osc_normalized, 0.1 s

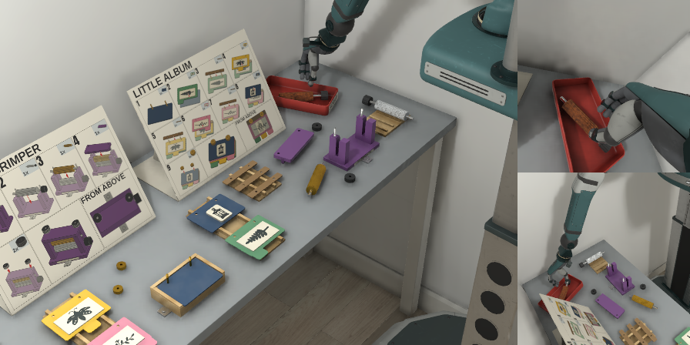R 689 -112 78, -1 23 -97, 86 -49 -12, 34, tips 15 22 124, 24 71 125, 6 72 125. Base. Camera -638 1428 1280, 56 -56 -61, -71 -70 -1

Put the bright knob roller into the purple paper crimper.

[-0.033, -0.038, 0.007, -0.047, 0.105, 0.174, 0.29, 0.000, 0.000, 0.000, 0.000, 0.000, 0.000, 0.000, 0.000, 0.000, 0.000, 0.000, 0.000]
